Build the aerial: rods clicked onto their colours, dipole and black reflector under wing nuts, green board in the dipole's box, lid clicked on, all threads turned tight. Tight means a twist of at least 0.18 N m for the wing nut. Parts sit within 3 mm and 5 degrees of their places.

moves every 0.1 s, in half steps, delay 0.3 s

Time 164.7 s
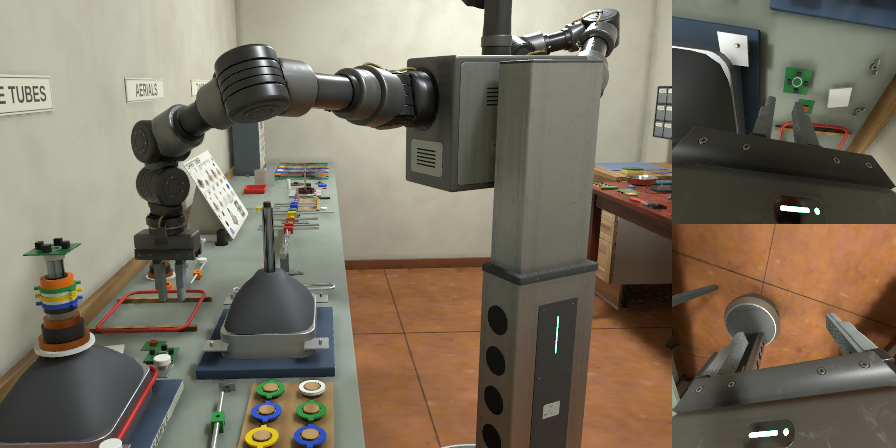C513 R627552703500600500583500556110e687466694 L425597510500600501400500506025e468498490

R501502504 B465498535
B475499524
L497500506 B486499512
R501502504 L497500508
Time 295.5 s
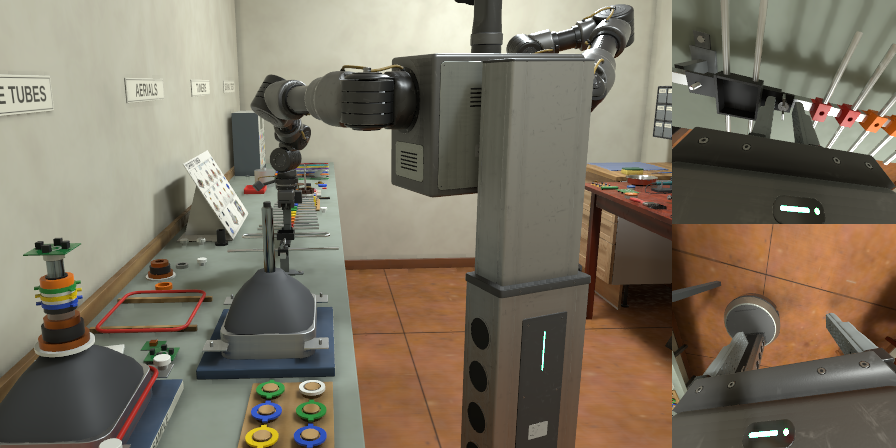C513 R629552685500600500588500547110e685465669 L462606686499600500498500600025e462508630

L500488530
L501500524
hold
hold
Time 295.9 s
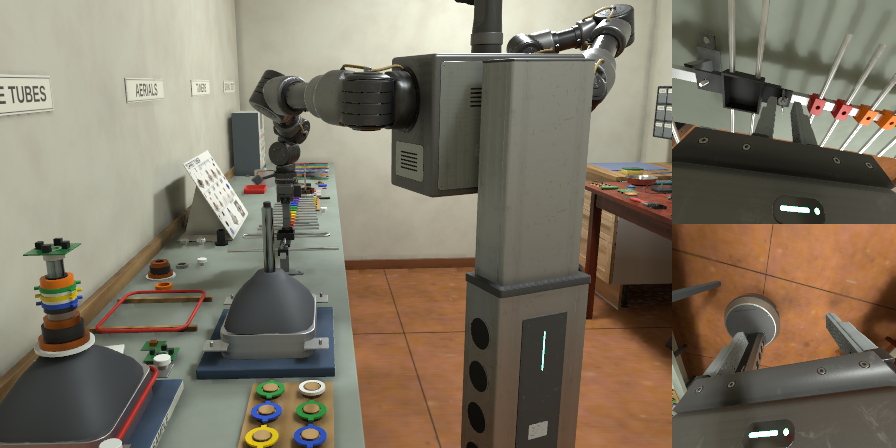C513 R629552684500600500588500547110e685465669 L462601687500600500498500600014e462506630

hold
hold
hold
hold
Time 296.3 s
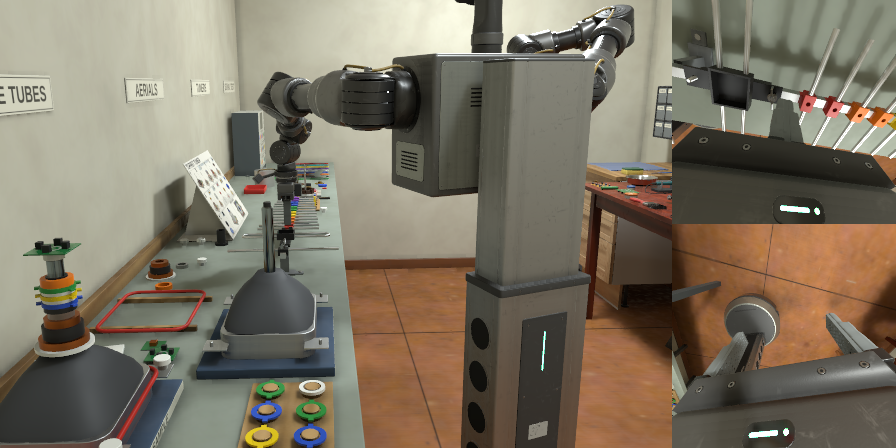C513 R629553685500600500588500547110e685465669 L462602690500600500498500600000e466507633

L500508500
L500516500
L510516499
L520506501
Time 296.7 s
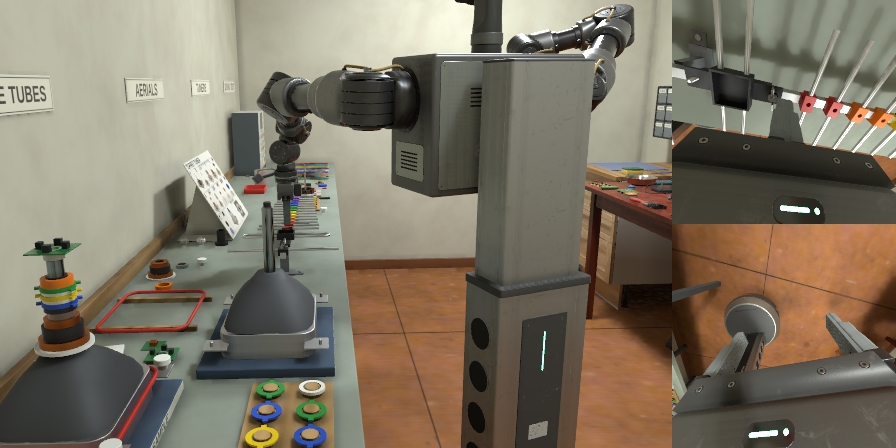C513 R629552684500600500588500547110e685465669 L462601690500600500498500600000e466507633

L523500495
L518500486
L508500469
L502500456
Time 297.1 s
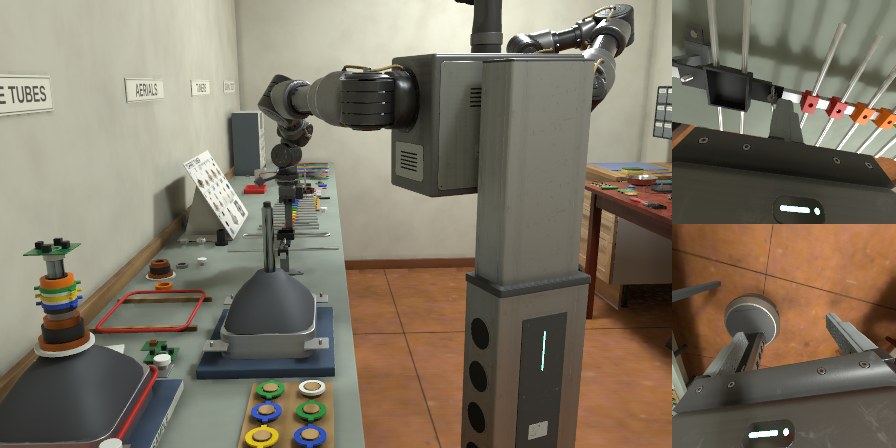C513 R629552684500600500588500547110e685465669 L463604690500600500498500600000e467508633

L496500457
L488498472
L471498488
L456500496
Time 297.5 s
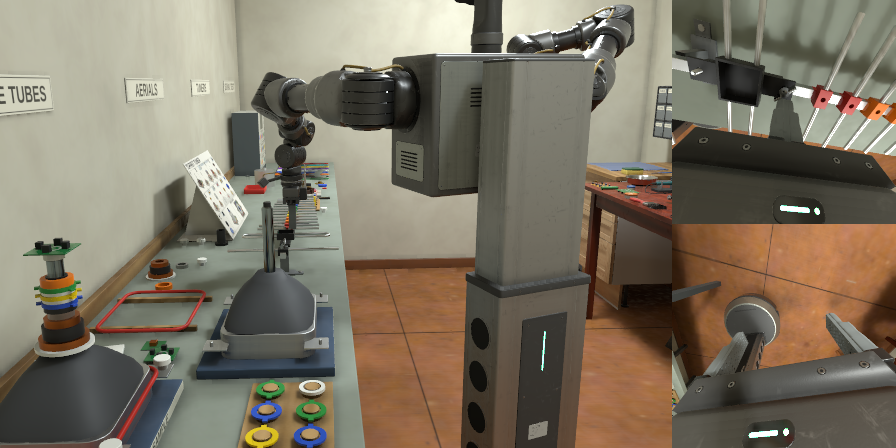C513 R629553685500600500588500547110e685465669 L466604686500600500498500600000e461507629

L457502504
L470502512
L488500531
L498500544
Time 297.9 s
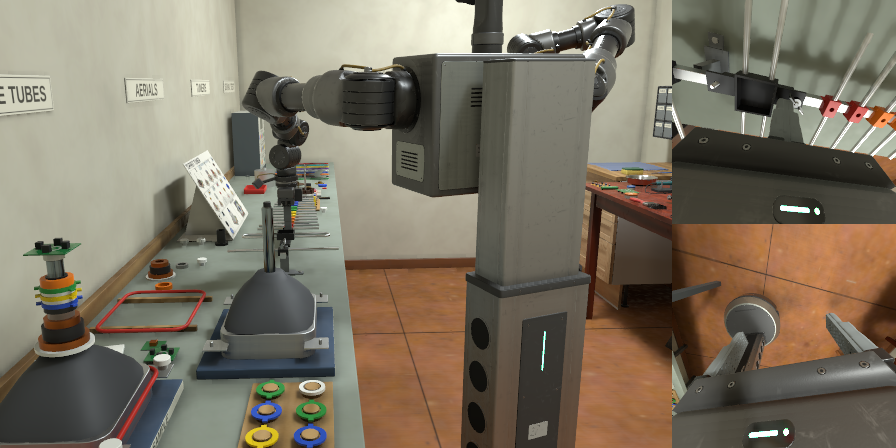C513 R629552684500600500588500547110e685465669 L463604682500600500498500600000e457506626

L505498541
L516500528
L531500512
L542500504
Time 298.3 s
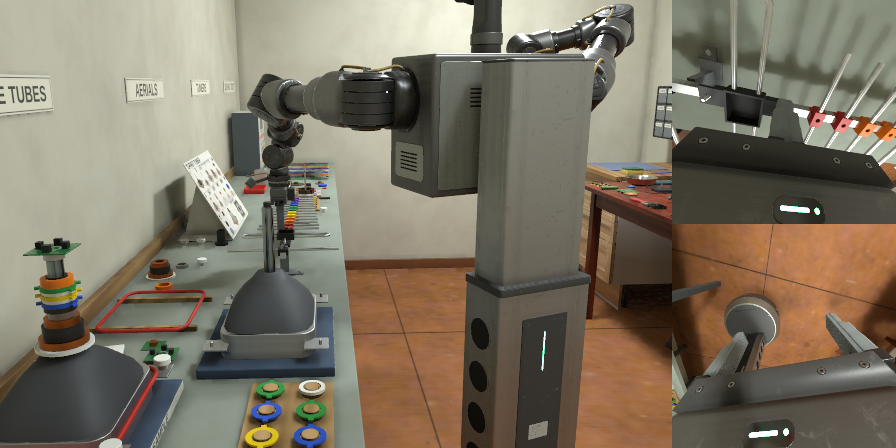C513 R629552684500600500588500547110e685465669 L457604686500600500498500600000e462508630

L541500495
L530500488
L512500469
L504500456
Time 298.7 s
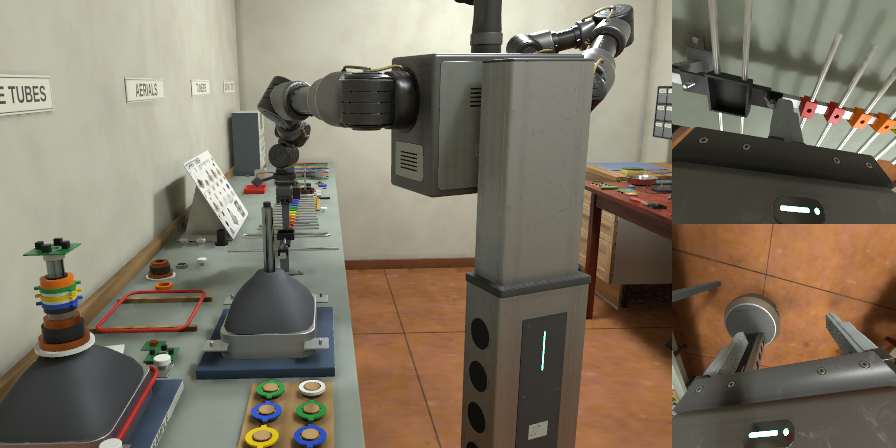C513 R628552684500600500588500547110e685465669 L462604690500600500498500600000e466509633

L496500457
L486500470
L470500486
L458500496
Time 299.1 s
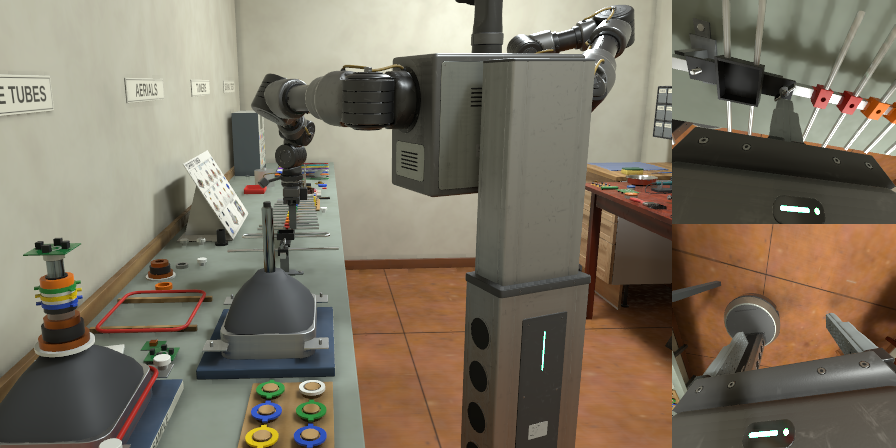C513 R629553685500600500588500547110e685465669 L466604685500600500498500600000e461507629

L459500505
L470500514
L486500528
L496500542
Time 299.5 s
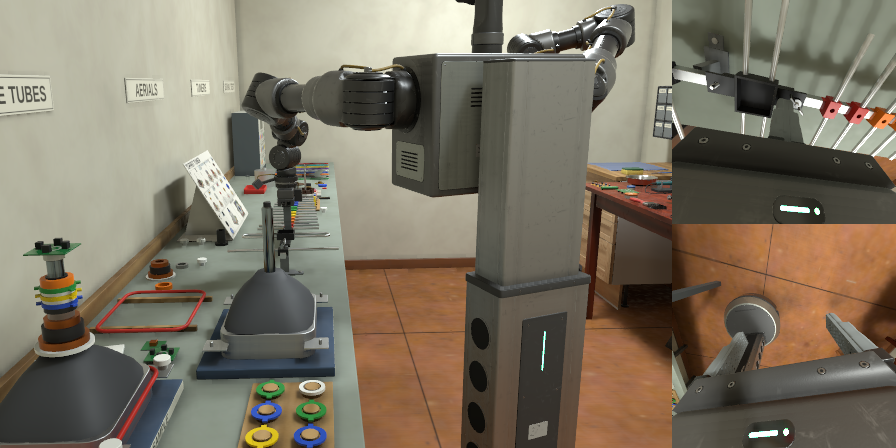C513 R629553684500600500588500547110e685465669 L462604681500600500498500600000e457507626

L505500541
L516500530
L530500514
L544500504
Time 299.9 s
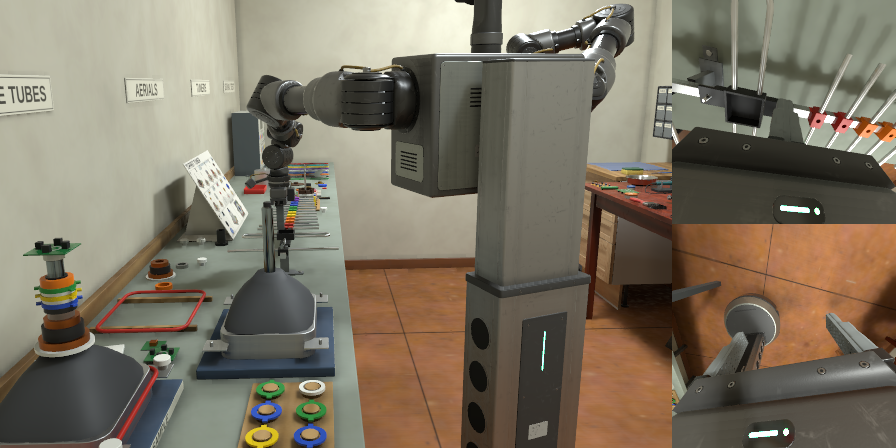C513 R629552684500600500588500547110e685465669 L457604686500600499498501600000e462509630

L541500495
L528500486
L512500471
L504500456
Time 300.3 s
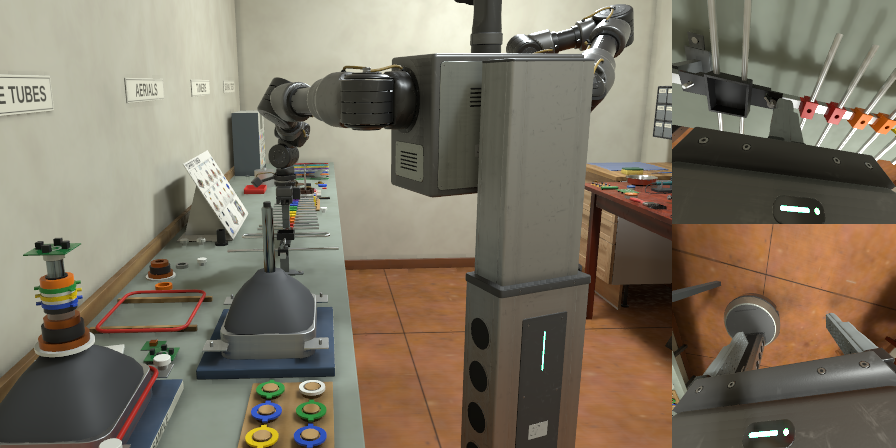C513 R628552684500600500588500547110e685465669 L462604690500600500498500600000e466510633

L496500457
L486498472
L469498488
L458500496
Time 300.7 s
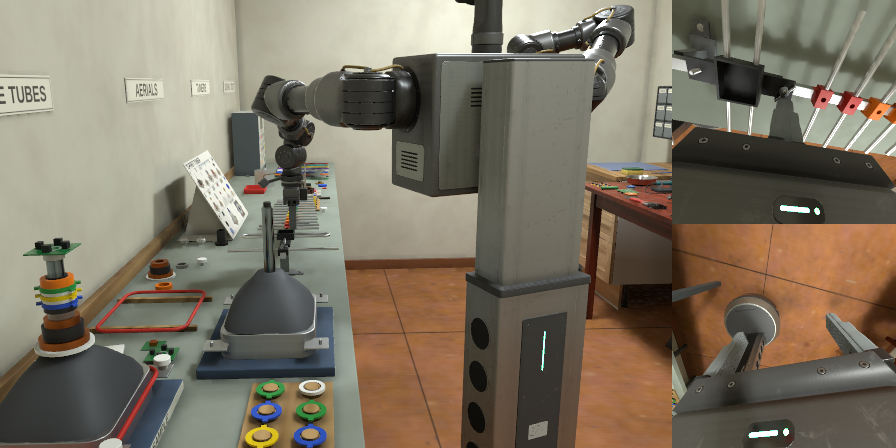C513 R629553685500600500588500547110e685465669 L466604685500600500498500600000e461508629

L459502505
L470502512
L486502528
L496500542
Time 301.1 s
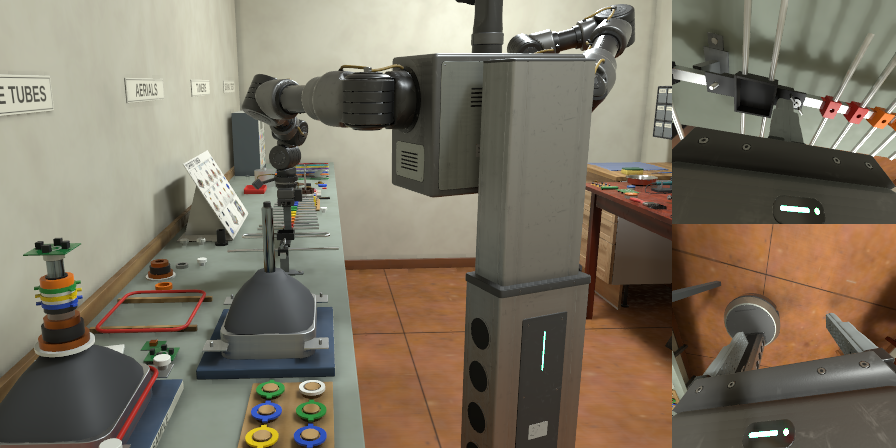C513 R629552684500600500588500547110e685465669 L463604682500600500499500600000e457508626

L506498543
L516500530
L531500512
L542500502
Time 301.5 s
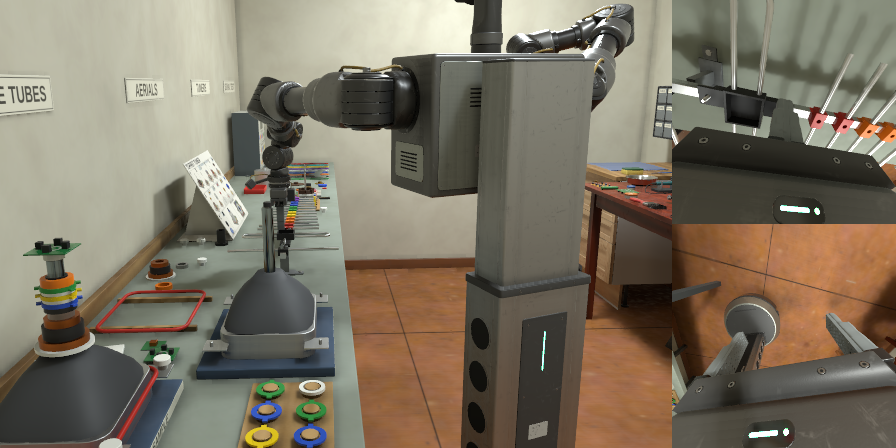C513 R629552684500600500588500547110e685465669 L457604686500600500498500600000e462510630

L541500495
L528500488
L512500471
L504500456
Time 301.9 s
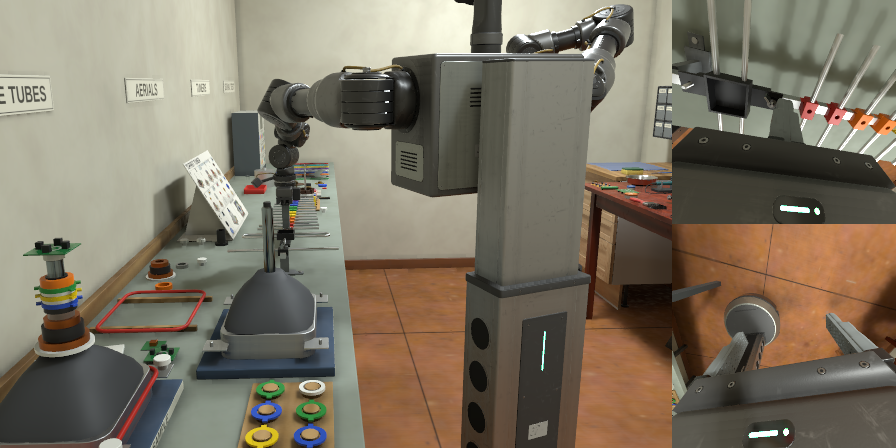C513 R628552684500600500588500547110e685465669 L462605690500600500498500600000e466511633

L496500457
L484498470
L470498486
L458500496
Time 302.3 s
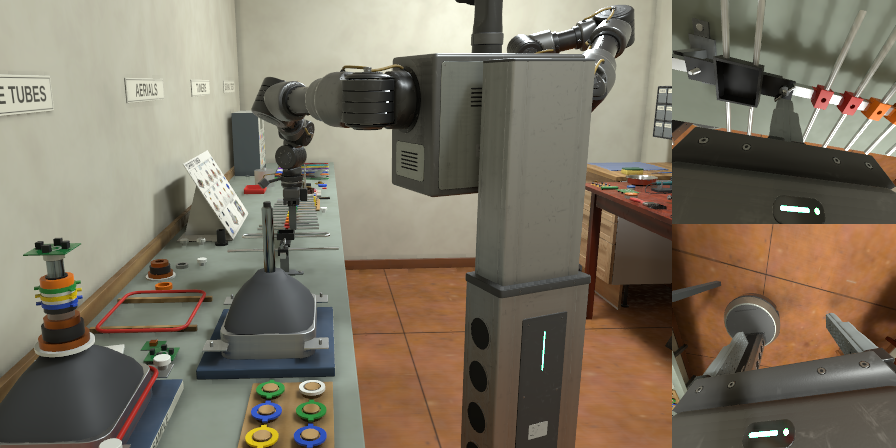C513 R629553685500600500588500547110e685465669 L466605685500600500498500600000e461509629

L459500505
L471498508
L487492508
L499484506500500502526
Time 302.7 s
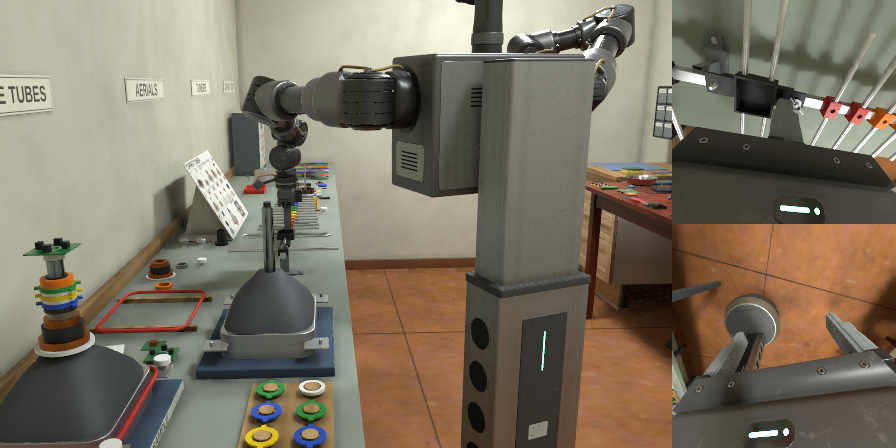C513 R629553684500600500588500547110e685465669 L462605681500600500498500600000e456509626

L519484513
L532490520
L524498515
L509500507
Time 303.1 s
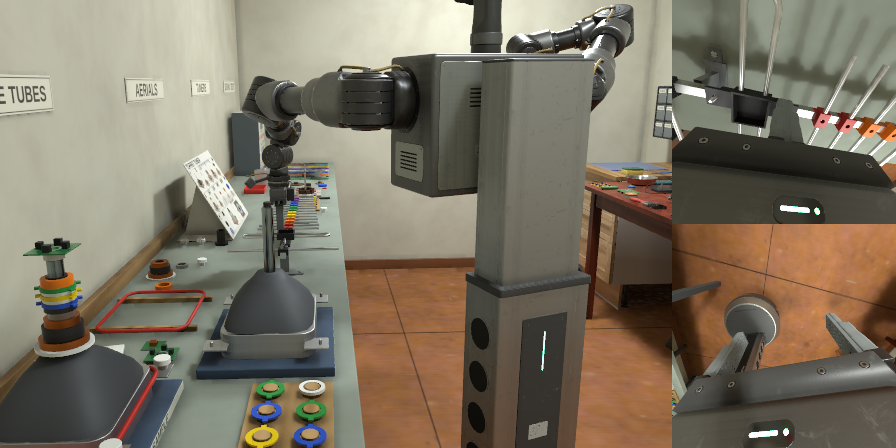C513 R629552684500600500588500547110e685465669 L457603683500600500498500600000e457508627

hold
hold
hold
hold
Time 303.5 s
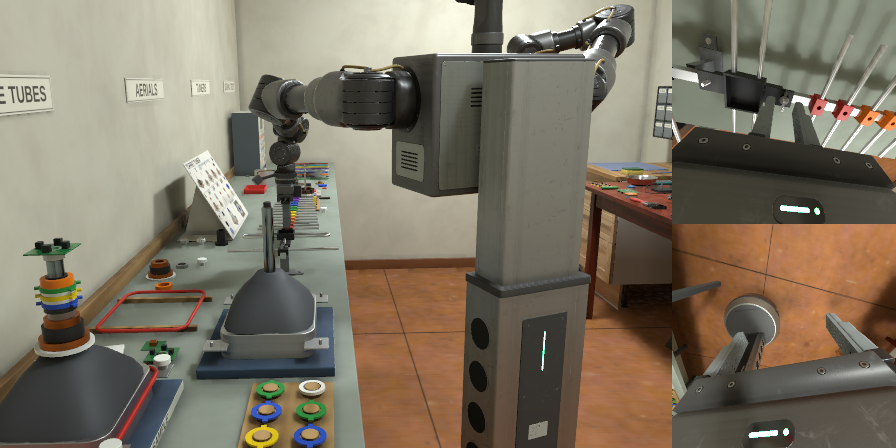C513 R629553684500600500588500547110e685465669 L462602686499600500498500600026e461508629

L500518500
L500532498500500500474
L500528498
hold
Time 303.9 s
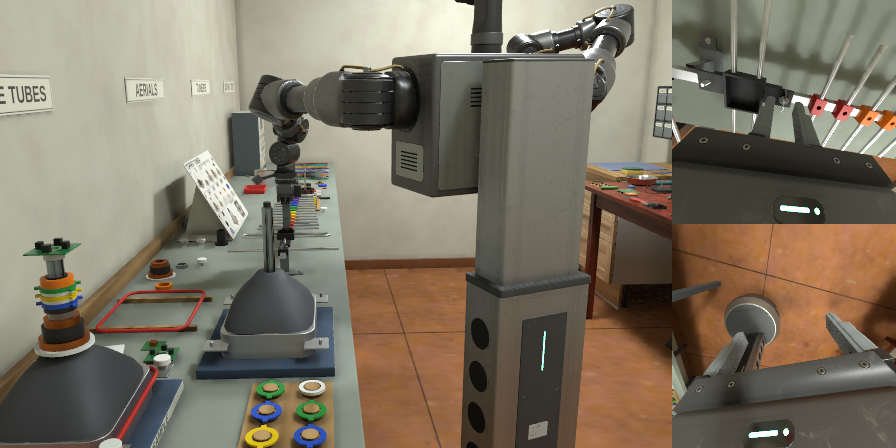C513 R629552684500600500588500547110e685465669 L462602686500600500498500600026e461508629

hold
L500502500500504500500
L500502500500532500500
L500502500500564500500
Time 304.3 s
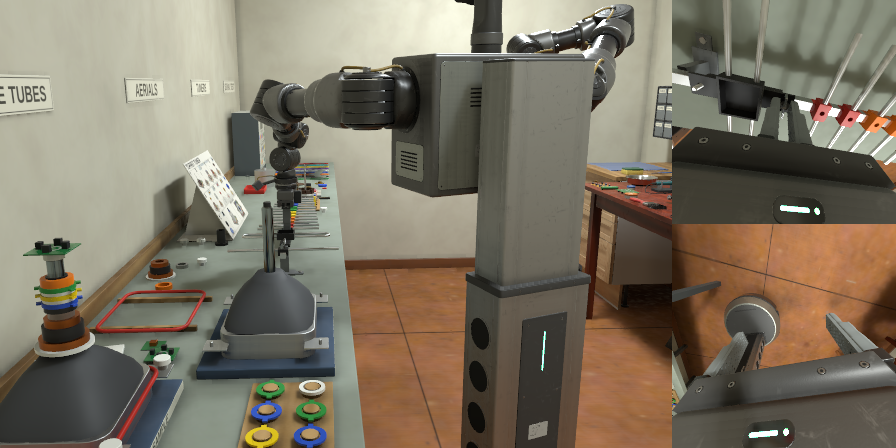C513 R629552684500600500588500547110e685465669 L462606686500600500498500600012e462511630

L500502500500582500500
L498502500500584500500
L498502502500586500500e502496498
L498502502500586500500
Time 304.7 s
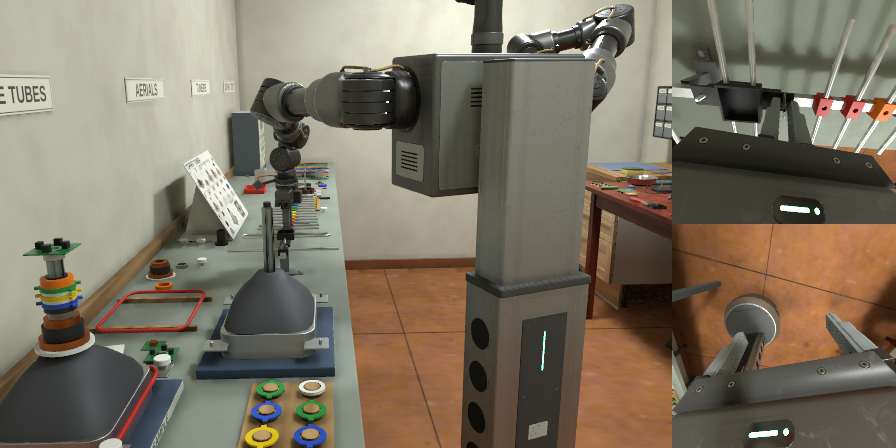C513 R629552684500600500588500547110e685465669 L462606685500600500520500598012e462510630

L498502502500586500500e500502500
L498502502500586500500
L500502502500586500500e500504500
L500502502500584500500
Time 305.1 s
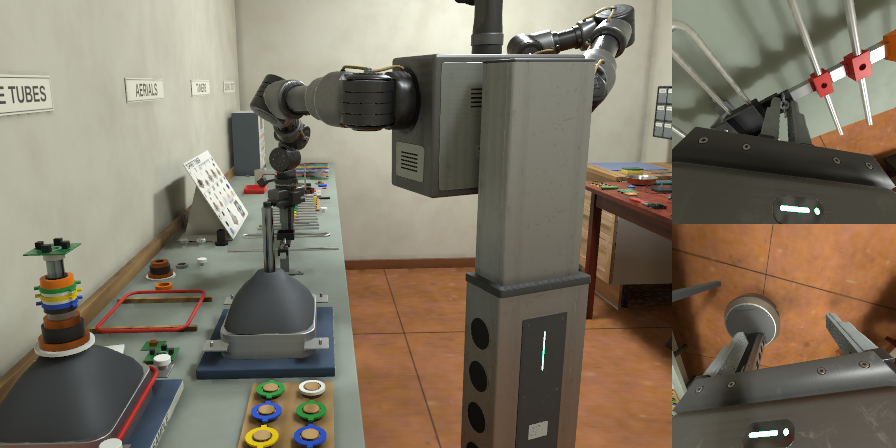C513 R629552684500600500588500547110e685466669 L462606685500600500571500570012e462508630

L500502502500584500500e500506500
L500502502500586500500
L502502502500584498500e500502500
L502502502500586498500e498506502
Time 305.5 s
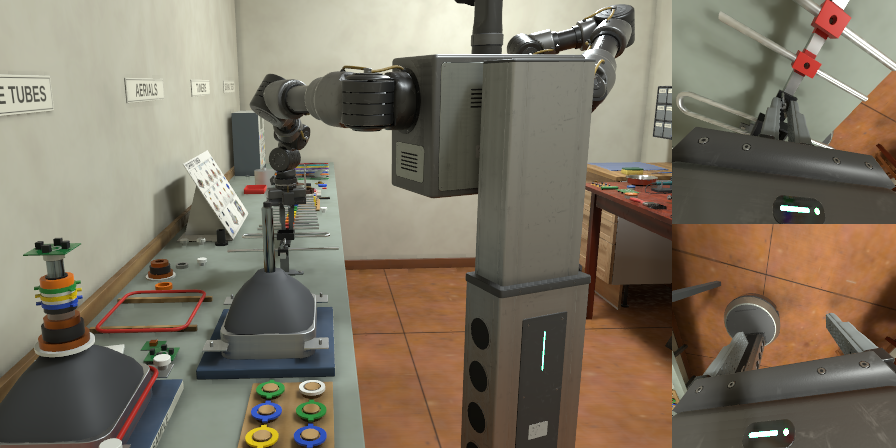C513 R629552684500600500588500547110e685466669 L462606685500600500598500518012e462508630

L502502502500586498500
L502502502500584500500e502502502
L500500500500486500500e498502502
hold
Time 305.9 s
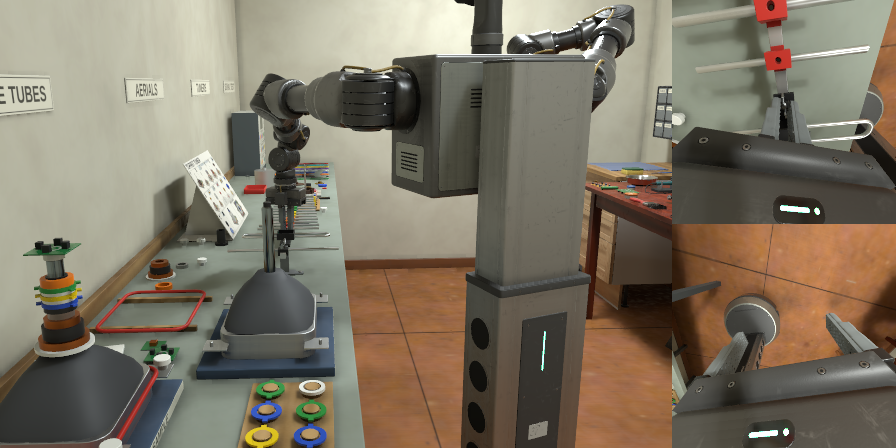C513 R629553684500600500588500547110e685466669 L462606685500600500592500460012e462508630

hold
hold
hold
L500500500500498500514
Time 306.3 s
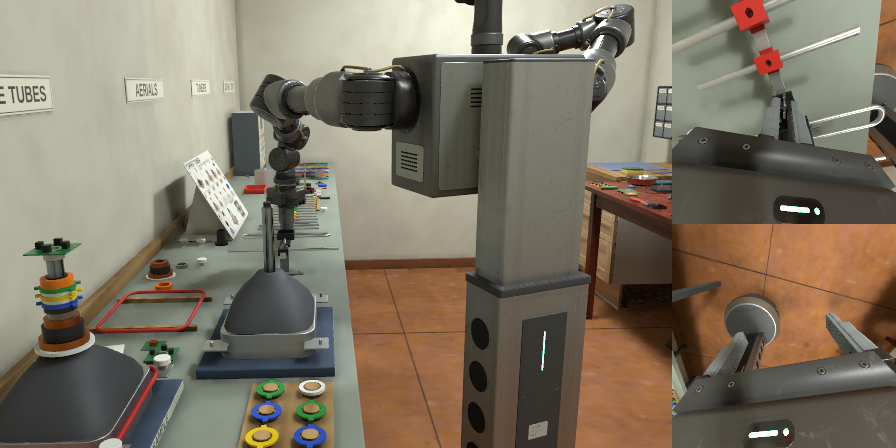C513 R629552684500600500588500547110e685465669 L462606685500600499587500451012e462508630

hold
hold
hold
L500496500
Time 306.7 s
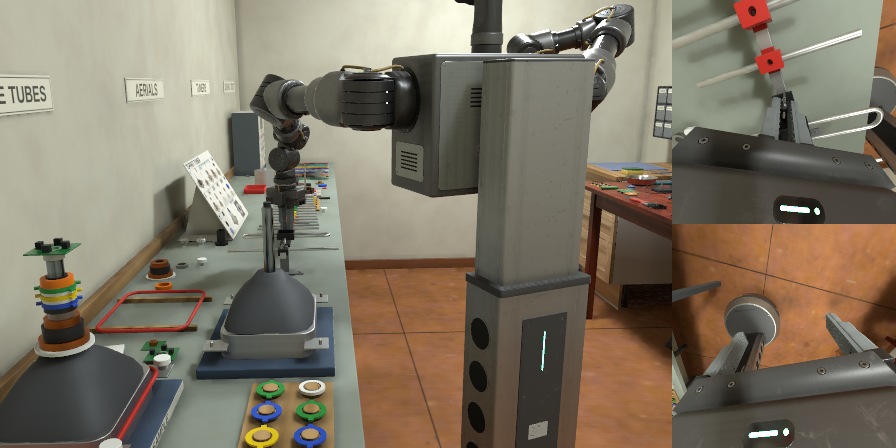C513 R629552684500600500588500547110e685466669 L462606685500600500588500452018e462508630

L498474498
L495454491500496500500
L482452469502484500500
L469468443500470500493
L457482430500460502500
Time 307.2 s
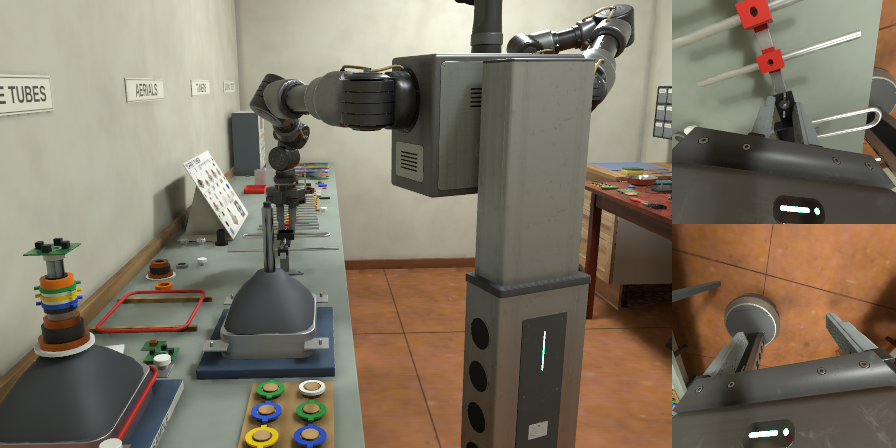C513 R629552684500600500588500547110e685466669 L462604685500600499588500452026e461507630

L455492426500458502500
L457498428502460500500
L457500426502460500500
L457500426502458500500
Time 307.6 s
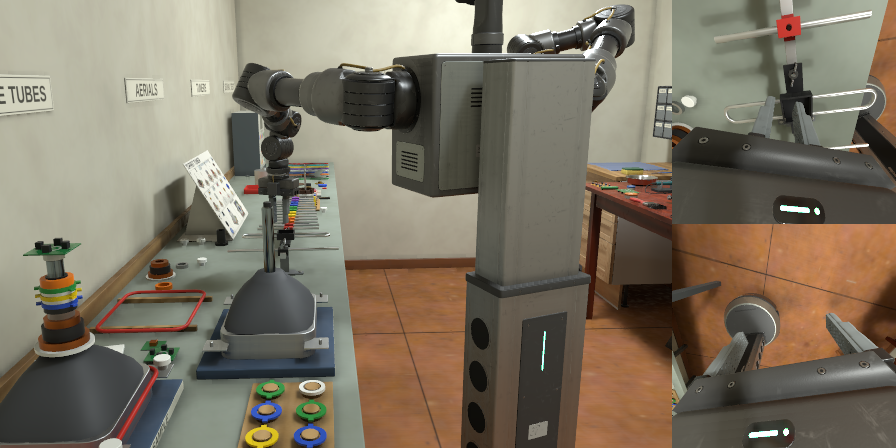C513 R629552684500600500588500547110e685466669 L456597676499600500595501469026e450501621

L457500426500458502500
L457500426500460500500
L457500426500460500500
L457500426502460500500
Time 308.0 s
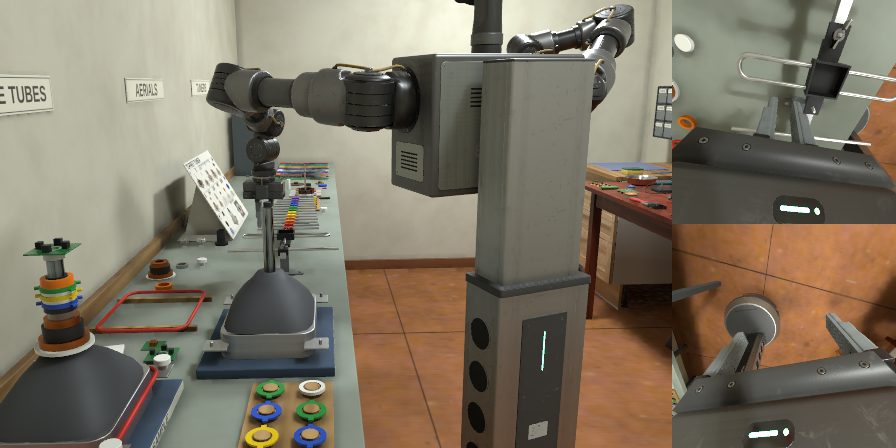C513 R629552684500600500588500547110e685466669 L447597661498600501600502498019e438501606

L457500428502460502500
L457500426502460502500
L457500426502458500500e475498426
L457500426502460500500
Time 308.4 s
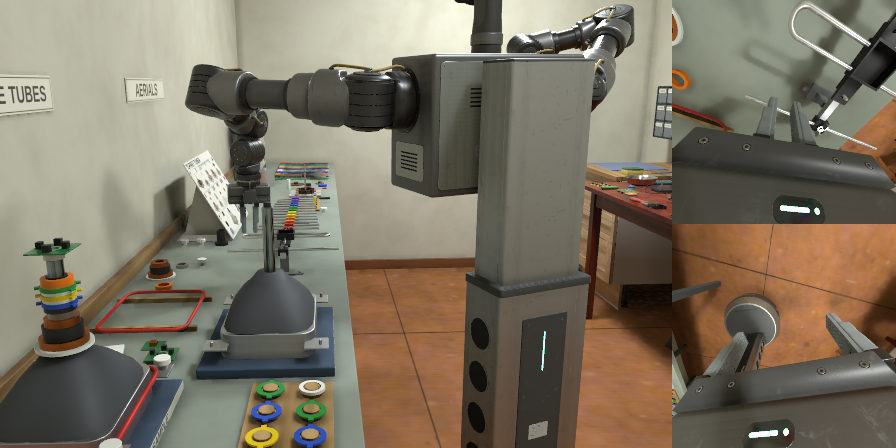C513 R629552684500600500588500547110e685466669 L439597646498600501597502526019e429502591

L457500426502460500500
L457500426502460500500
L457500426502458500500
L457500426502458500500
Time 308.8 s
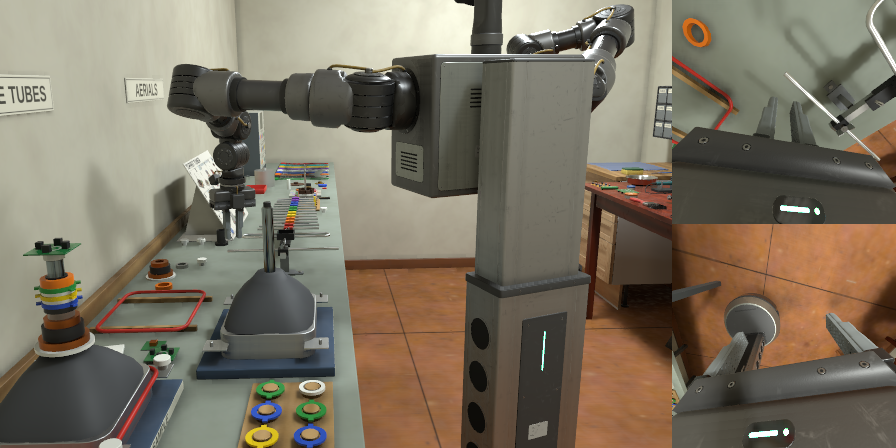C513 R629552684500600500588500547110e685466669 L430597631496600502585502552019e424502575

L457498426502460500500
L457498426502460500500
L457500426502460500500
L457500426502458500500
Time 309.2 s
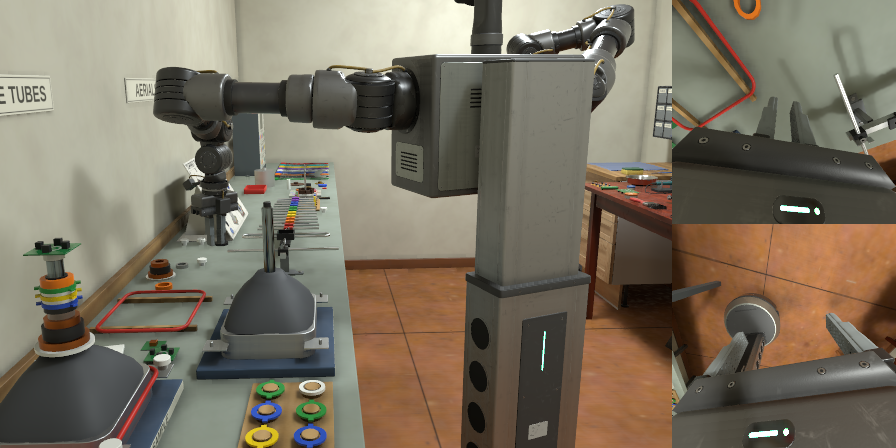C513 R629552684500600500588500547110e685466669 L421597616496600503566501575019e421504559

L455500426504458501500
L457500428504460501500
L457500428502460500500
L457500426502460500500
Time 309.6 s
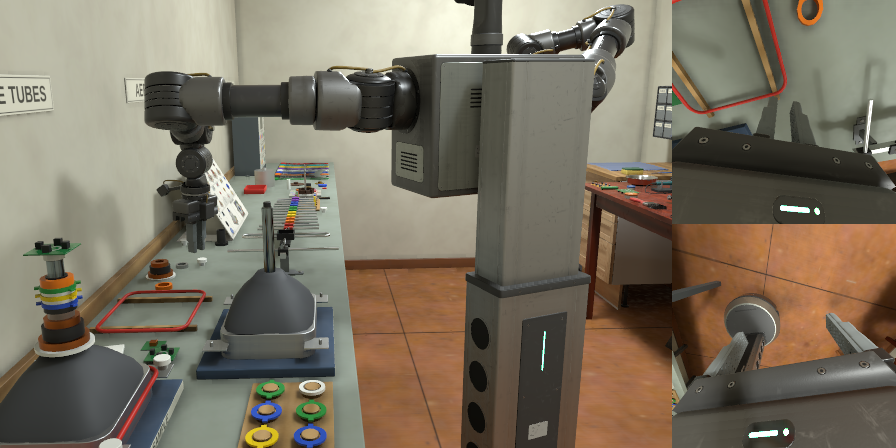C513 R629552684500600500588500547110e685466669 L412597601495600503543499590019e421506543

L457500426502460500500
L457500426504460501500
L457500428504460501500
L457500426504460501500
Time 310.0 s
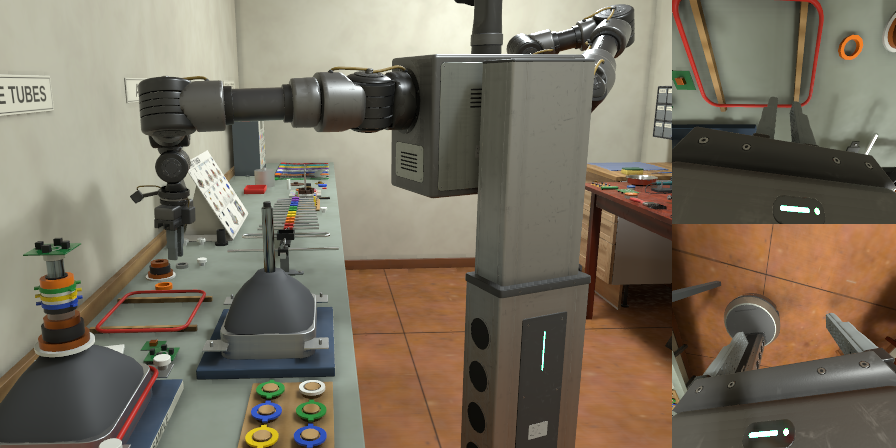C513 R629552684500600500588500547110e685466669 L404597586494600504515497599019e423509529

L457500428502460500500
L459500428502460500500e519516460
L457500426504458501500e517510460
L459500426504460501500
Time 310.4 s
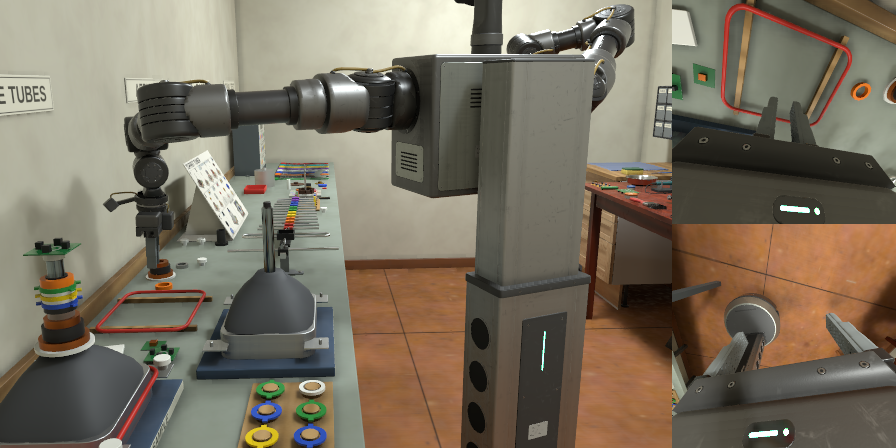C513 R629552684500600500588500547110e685466669 L395597571493600505487494599019e427511517

L458500424504460501500
L457500428504460501500
L457500428504460501500
L457506428504460501500
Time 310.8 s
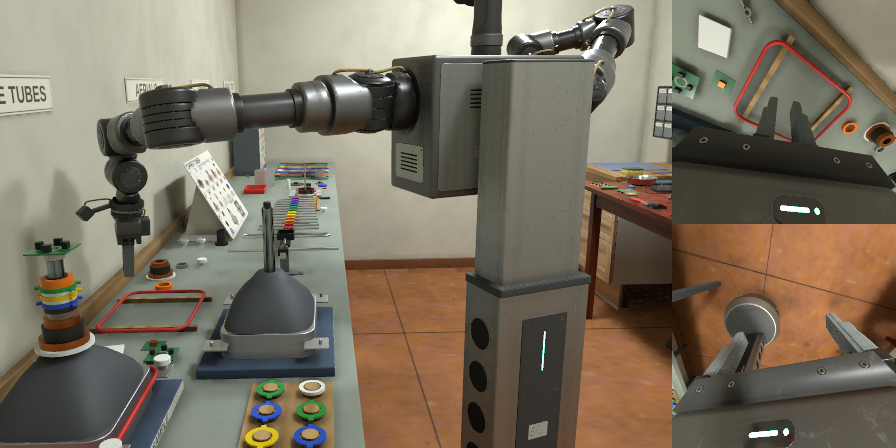C513 R629552684500600500588500547110e685466669 L386597556492600505459492591019e430512509

L459516428504460499500
L462534434504458499500
L469548447504460501500
L480552467502466500500
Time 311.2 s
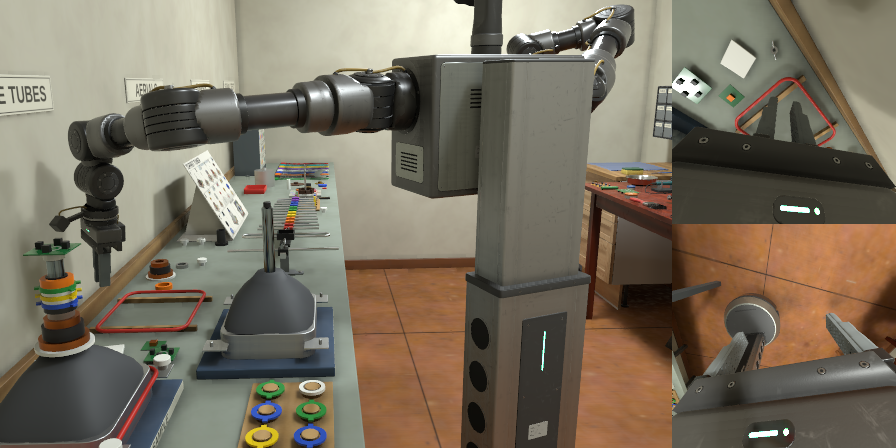C513 R629552684500600500588500547110e685466669 L377597542490599506435489576019e432513505

L490544485502476500500
L497534496502486500500
L500524498
L502514500500498500500
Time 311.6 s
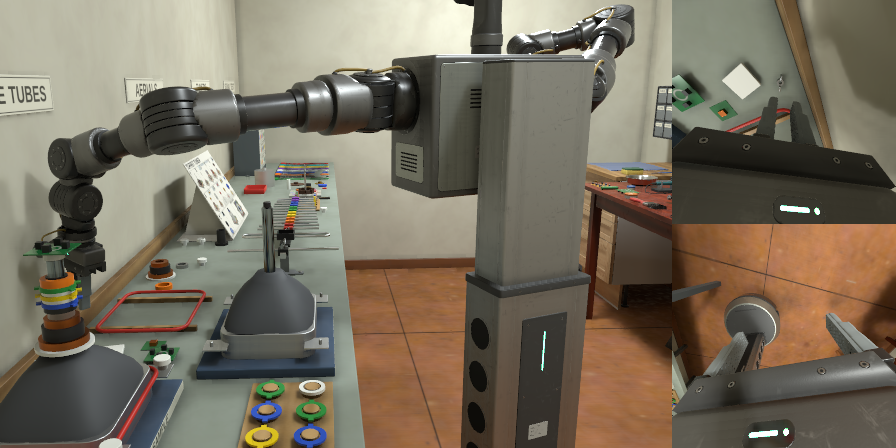C513 R629552684500600500588500547110e685466669 L371606531490599506417488555019e431513507

L502508502
hold
hold
hold
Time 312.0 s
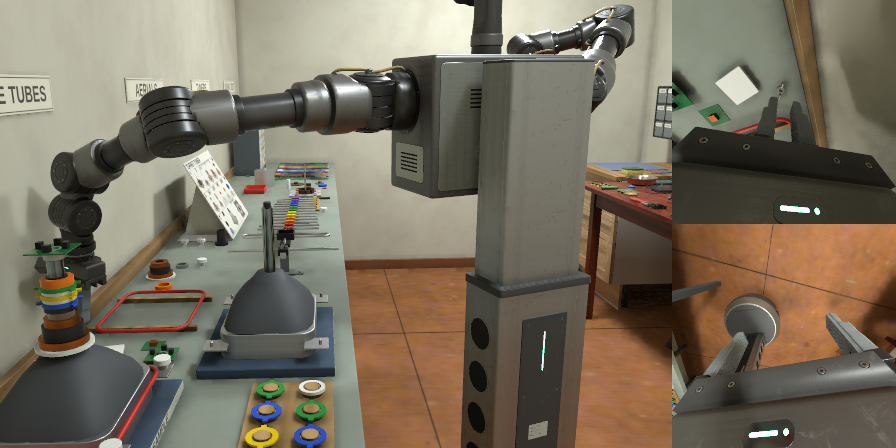C513 R629552684500600500588500547110e685466669 L370611530490599506414488549019e430514509

L500512502
L499528504e493492519
L499546504e488492531
L502556502e483496540
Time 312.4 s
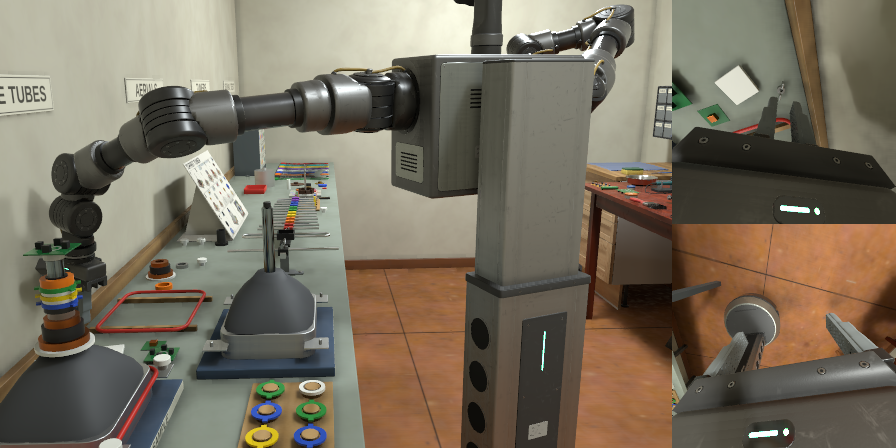C513 R629552684500600500588500547110e685466669 L371612530490599506414488549019e430514510

L502550500
L500536500502500502500
L500522500
L500514500
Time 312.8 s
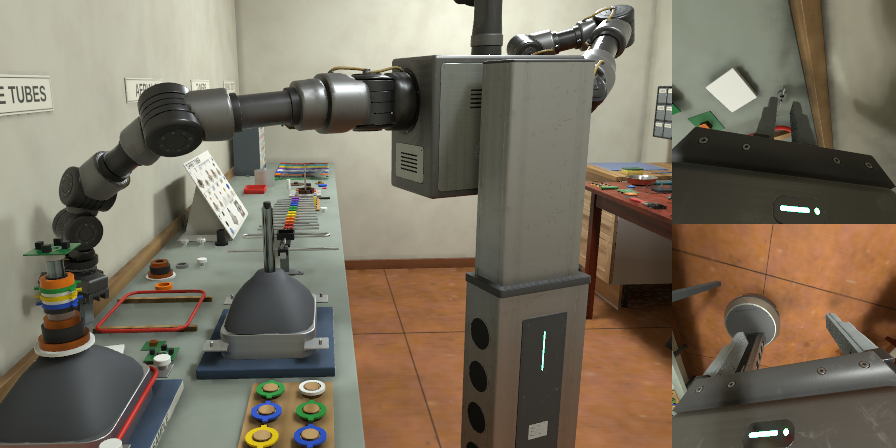C513 R629553684500600500588500547110e685466669 L371620531490599506414488549019e427513516

L500506500
hold
hold
L500500500500500500481
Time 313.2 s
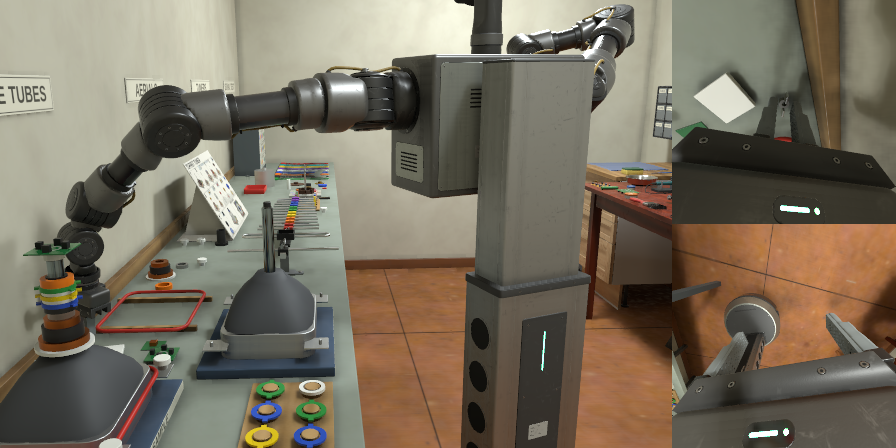C513 R629552684500600500588500547110e685466669 L371626531489599506414487549019e426514520

hold
hold
hold
L500494500
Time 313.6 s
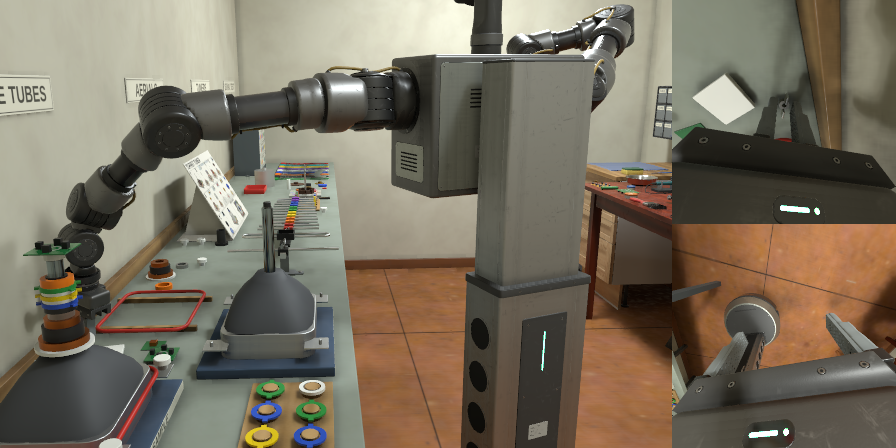C513 R629552684500600500588500547110e685466669 L371626531489599506414487549016e426514520

L502474500
L502446500
L503416504500498500500e519476448
L511396511500496498500
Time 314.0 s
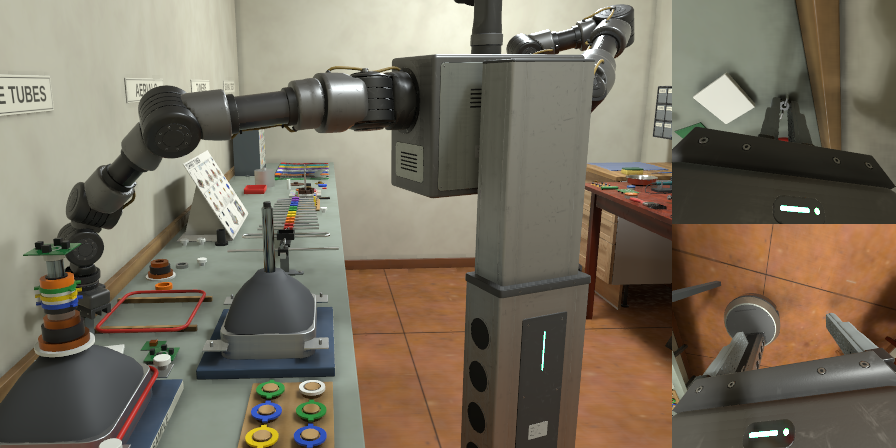C513 R629552684500600500588500547110e685466669 L371626531489599506414487549012e426514520

L524392529500492498500
L538404551501490496500
L551432573499490496500
L561462589499490496500
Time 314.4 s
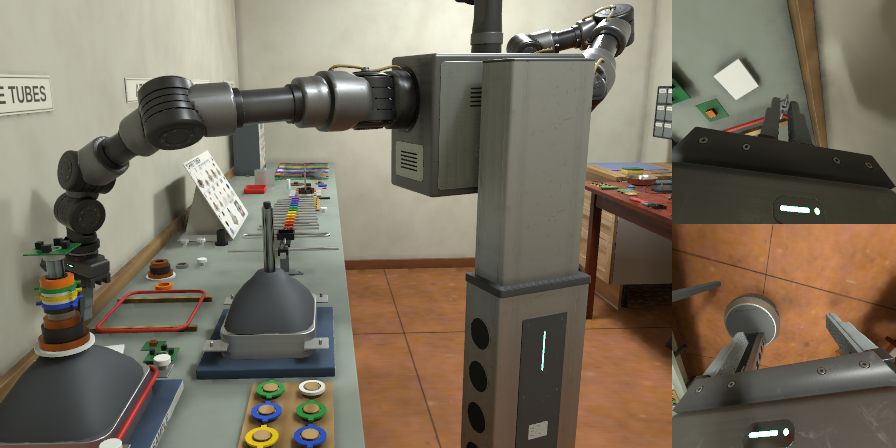C513 R629552684500600500588500547110e685465669 L372608533489599506413487547012e430510510

L568486598499488496500
L571496600501488496500
L571500600501488496500
L573500601501490496500
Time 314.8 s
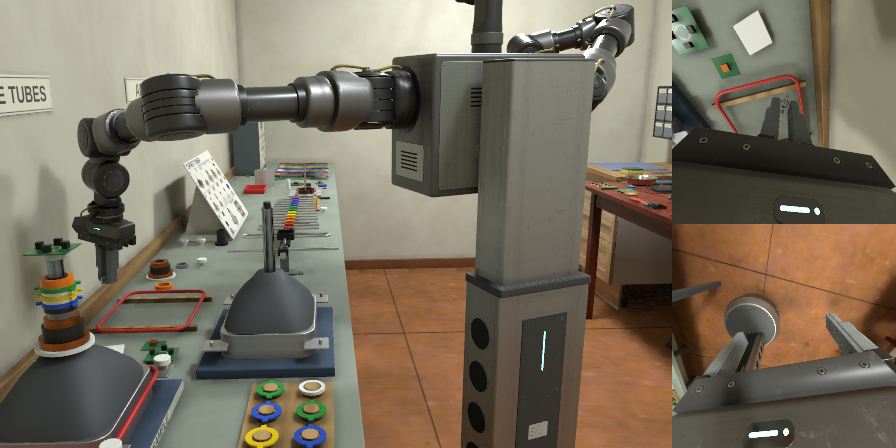C513 R629552684500600500588500547110e685465669 L383596547490599505409489541012e432508505

L572500598501490496500
L572500598501490496500
L571502600501488496500
L570502598499488496500
